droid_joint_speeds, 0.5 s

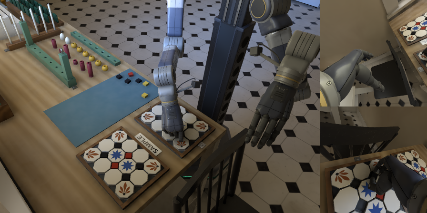R joints -43 36 8 62 14 -70 -6, 448 188 14, -27 10 -96, 69 72 -12, 8, tips 18 30 107, 18 61 108, 7 45 63, -10 43 55, -22 42 50. L joints 73 45 -39 112 42 -104 4, 422 420 231, 0 0 -100, -98 -19 0, 96, tips 15 12 123, 21 -106 124, 4 -106 125, -13 -107 122, -28 -104 102. Torso joints 603. Base. Camera 952 539 741, -53 -49 -69, -71 71 4

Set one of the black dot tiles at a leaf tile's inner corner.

[0.00, 0.01, 0.00, -0.01, 0.00, 0.00, 0.00, 0.86, 0.001, -0.019, 0.006, -0.002, 0.021, 0.006, 0.000, 0.000, 0.000, 0.000, 0.000, 0.000, 0.000, 0.000, 0.000, 0.00, 0.00, 0.00, 0.00, 0.00, 0.00, 0.00, 0.00, 0.000, 0.000, 0.000, 0.000, 0.000, 0.000, 0.000, 0.000, 0.000, 0.000, 0.000, 0.000, 0.000, 0.000, 0.000, 0.000, 0.000, 0.000, 0.000]
